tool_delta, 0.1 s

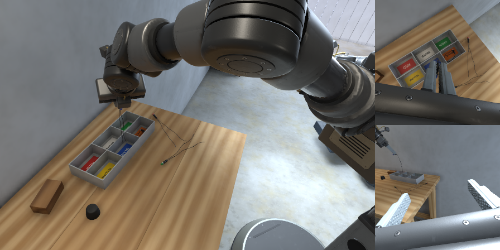R 451 417 892, -100 7 3, 1 -22 98, 110. L -150 423 562, -21 82 53, 93 0 36, 7. Camera 673, 6 66 75, 100 -10 0

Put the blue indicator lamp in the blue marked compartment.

R500500500 L486497509499499500499
